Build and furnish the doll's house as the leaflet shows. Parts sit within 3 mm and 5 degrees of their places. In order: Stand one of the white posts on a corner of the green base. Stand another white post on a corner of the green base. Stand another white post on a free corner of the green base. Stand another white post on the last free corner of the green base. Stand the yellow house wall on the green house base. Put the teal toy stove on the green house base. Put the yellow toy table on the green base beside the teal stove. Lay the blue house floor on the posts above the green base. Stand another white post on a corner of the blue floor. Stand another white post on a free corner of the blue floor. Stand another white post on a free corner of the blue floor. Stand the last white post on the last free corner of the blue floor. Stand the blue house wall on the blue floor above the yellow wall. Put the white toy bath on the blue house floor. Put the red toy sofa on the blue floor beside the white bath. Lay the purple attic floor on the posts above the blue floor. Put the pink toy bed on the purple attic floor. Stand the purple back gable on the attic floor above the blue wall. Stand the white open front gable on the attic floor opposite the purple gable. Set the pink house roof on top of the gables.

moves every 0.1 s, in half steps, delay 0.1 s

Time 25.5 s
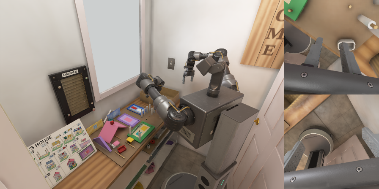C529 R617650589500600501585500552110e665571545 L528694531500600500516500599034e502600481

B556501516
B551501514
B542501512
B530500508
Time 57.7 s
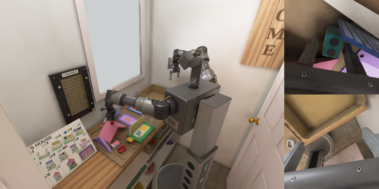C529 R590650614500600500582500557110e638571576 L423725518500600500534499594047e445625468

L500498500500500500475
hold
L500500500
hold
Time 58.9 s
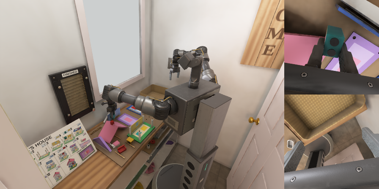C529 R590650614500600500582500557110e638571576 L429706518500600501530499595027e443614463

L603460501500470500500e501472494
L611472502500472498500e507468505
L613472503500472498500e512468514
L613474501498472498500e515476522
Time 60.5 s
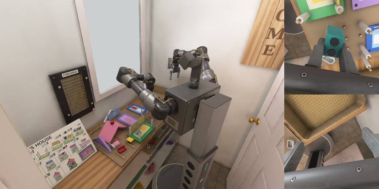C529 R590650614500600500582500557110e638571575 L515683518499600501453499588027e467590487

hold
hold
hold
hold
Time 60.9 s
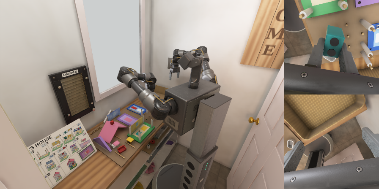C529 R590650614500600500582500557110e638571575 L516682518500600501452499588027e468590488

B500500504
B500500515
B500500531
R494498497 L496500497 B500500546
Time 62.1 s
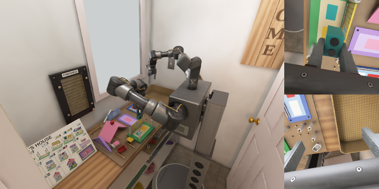C529 R521650599500600500552499585110e581571583 L492683482500600501420499560027e460590435

R506500503 B500500515
R507500505 L503498505
L503498505
L502498502500502500500
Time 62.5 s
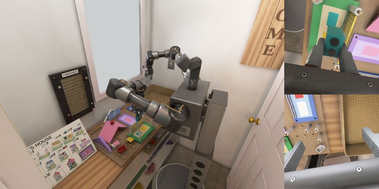C529 R518650598500600500550500587110e578571583 L492682480500600500419499558027e461590432

hold
L498500498
hold
hold
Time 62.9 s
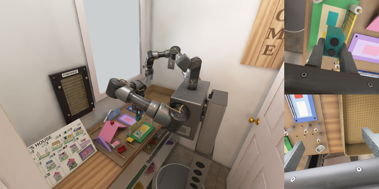C529 R518650598500600500550500587110e578571583 L492682480500600501419499559027e461590432

hold
L500514500
L500530500
L500554498
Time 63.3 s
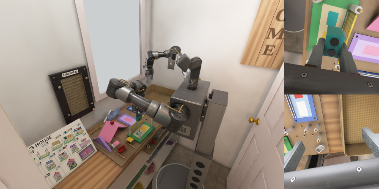C529 R518650598500600500550500587110e578571583 L492684480500600501419500559027e461591432

L498574500
L500590500
L500598500
L500594500e499570520
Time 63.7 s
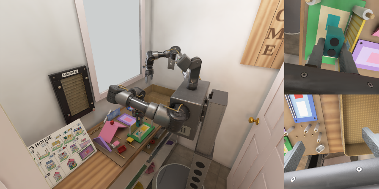C529 R518650598500600500550500587110e578571583 L492703480500600500419500559027e458607437

L500582500
L500562500
L502542500
L500520500
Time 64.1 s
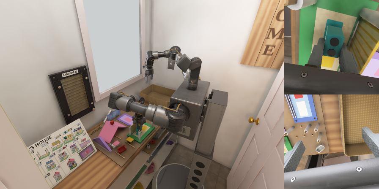C529 R518650598500600500550500587110e578572583 L492717480500600500419500559027e458617439

L500506500
hold
hold
L500504498
L500510498
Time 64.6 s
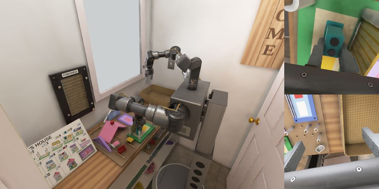C529 R518650598500600500550500587110e578572583 L492718480500600501419499559027e458618439

L500512500
L500512500
hold
hold
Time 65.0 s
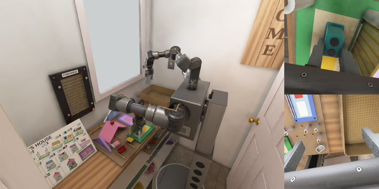C529 R518650598500600500550500587110e578572583 L492720480500600501419500559027e458620439

hold
L498500500
L498502500500500500512
hold
hold
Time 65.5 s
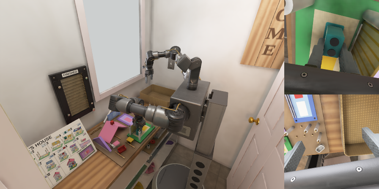C529 R518650598500600500550500587110e578572583 L491721480500600501419499559028e458620439

hold
L500496500
L500484500
L500468500
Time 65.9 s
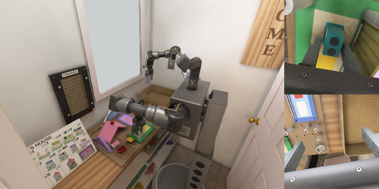C529 R518650598500600500550500587110e578572583 L491720480500600501419499559039e458620439

L500440500
L499418496500500500504
L490406486e496420471
L480408473500498500515e493422454
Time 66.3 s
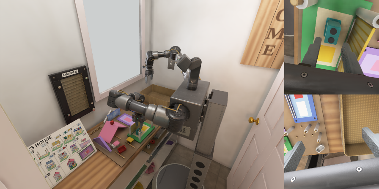C529 R518650598500600500550500587110e578572583 L491704479500600501419499559043e458608436

L463424452e486436431
L447452433498498500512e479460412
L439486422498496500500e474488403
L437516422500496500504e475514407
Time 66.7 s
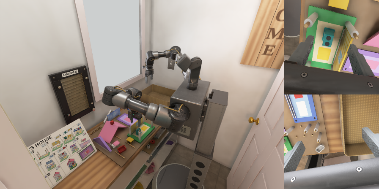C529 R518650598500600500550500587110e578571583 L483693469499600501418499558066e455599424

L451552436500498500500e476540428
L466578457e482560459
L481592477e488570488
L491590491e493568505
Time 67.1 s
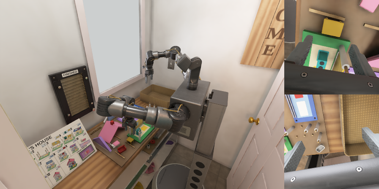C529 R518650598500600500550500587110e578571583 L473707457500600501418500557070e450609408

L498572498500498500500
L500546500
L500522500
L502508498
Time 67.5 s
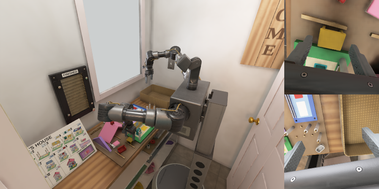C529 R518650598500600500550500587110e578572583 L473718456500600500417500556070e449618410

hold
hold
hold
L500510500
L500520500
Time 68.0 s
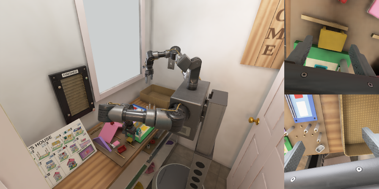C529 R518650598500600500550500587110e578572583 L473719456500600501417500556070e449619410

L500526500
L500528500
L500524500
L500518500
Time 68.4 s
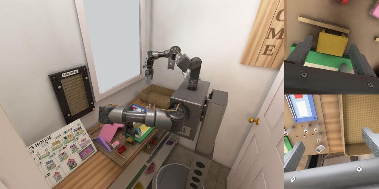C529 R518650598500600500550500587110e578572583 L473723456500600500417500556070e449622410

hold
L500502500
hold
L500500500500500500476
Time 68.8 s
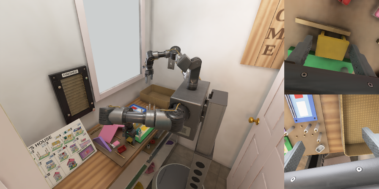C529 R518650598500600500550500587110e578572583 L473726456500600500417500556070e449624410

hold
hold
hold
hold
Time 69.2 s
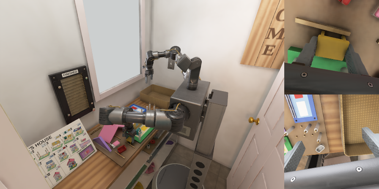C529 R518650598500600500550500587110e578572583 L472726456500600500417500556051e449624410

hold
L500490500500500500494
L500474500
L500446500
L502420500e501436492
L502404500e503420490
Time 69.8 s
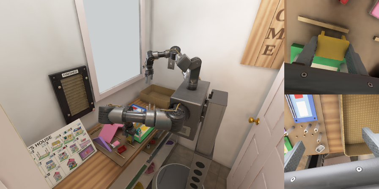C529 R518650598500600500550500587110e578571583 L472718457500600501417499556051e449616409

L503402505e509420495
L507418509498508500500
L510438514498520500500
L513456518500530500500
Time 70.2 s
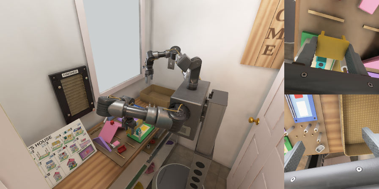C529 R518650598500600500550500587110e578572583 L473701457500600501418499558051e450604408

L517466523500536500500
L522472528500538500500
L524478532500540500500
L525484534500540498500
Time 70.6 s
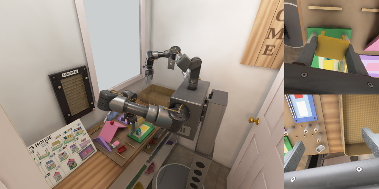C529 R518650598500600500550500587110e578571583 L477693462500600500434499575051e452598413

L525490534500540498500
L527494534500538500500
L527496534502538500500e516486543
L527498536502540500500e516490543
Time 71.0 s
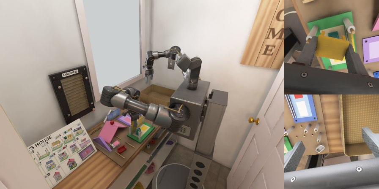C529 R518650598500600500550500587110e578571583 L483691470500600500462500592051e456595423

L527498536500540500500
L529500537500540500500
L529500535500538500500
L527500534500538500500
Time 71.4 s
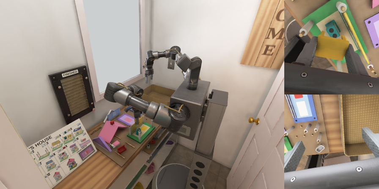C529 R518650598500600500550500587110e578571583 L489691477500600500490500599051e459595432

L527500534500540500500
L527504534502540500500
L527506536502538500500
L525510534500538500500
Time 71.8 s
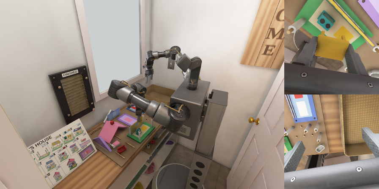C529 R518650598500600500550500587110e578571583 L494691485500600501518499598051e463595440

L526516532500540500500
L524524528500540500500
L520530525500540500500e519514535
L517538523500534500500e515522533
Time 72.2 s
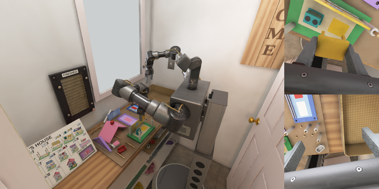C529 R518650598500600500550500587110e578571583 L499694491500600500542500591051e466597447

L513548520502524500500e510532528
L510564514502514500500e506546525
L507582507
L502584502500502500500
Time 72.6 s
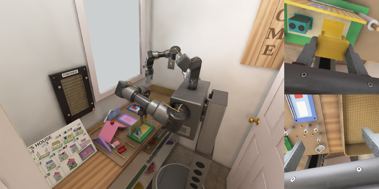C529 R518650598500600500550500587110e578571583 L502704495500600500559499581051e469604453

L500566500
L500538500
L500514498
hold
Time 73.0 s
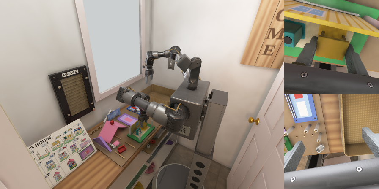C529 R518650598500600500550500587110e578571583 L502718495501600500559499580051e469615456

hold
hold
L500506500
L500510500
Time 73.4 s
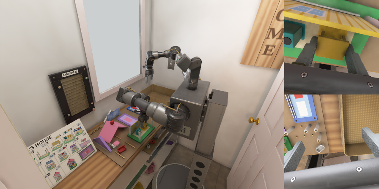C529 R518650598500600500550500587110e578571583 L502719495500600500559499581051e469615456

L500512500
L500510500
L500508500
hold
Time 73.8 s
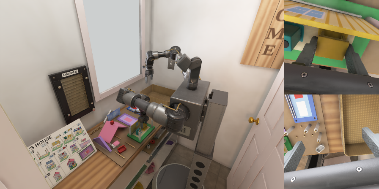C529 R518650598500600500550500587110e578571583 L502721495500600500559500580051e469618456

hold
hold
hold
L500500500500500500512
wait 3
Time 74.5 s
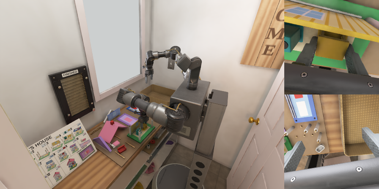C529 R518650598500600500550500587110e578571583 L502721495500600500559500581063e469618456

R498500498500498500492 L500496500
R493508495500486500500 L500484498
R487518490500474500482 L499468496500500500496
R484526487500466500500 L488446484
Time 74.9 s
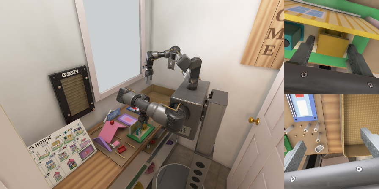C529 R517652597500600500542500591092e577572583 L502718495500600500559499581063e469615455

R482526485500462500490 L474432468500500500490
R480526485500462500500 L460436445e465440436
R480526485500462500490 L446450425500500500493e460448419
R480526485500460500500e484516502 L440458416e457456407
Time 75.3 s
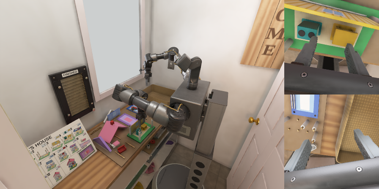C529 R513657595500600500519500598075e574574583 L496707487500600501559499581047e465606448

R480528485500460502490e483520504 L440460414e460462401
R480528487500462502500e482518501 L442462416e467464398
R482528487500462500491e480514497 L442462416e473466395
R482526485500462500500e480522501 L440460416e480466392
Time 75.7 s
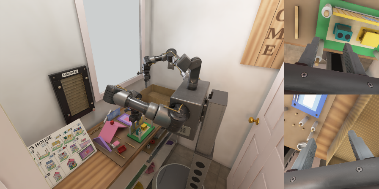C529 R509663592500600500491500600055e570577583 L483699469500600501559499580046e456598428

R480526485500462500490e481524503 L440460416
R480528485500462500500 L442462416
R480528487500460500490 L441460418
R482526487502460502500 L441462418
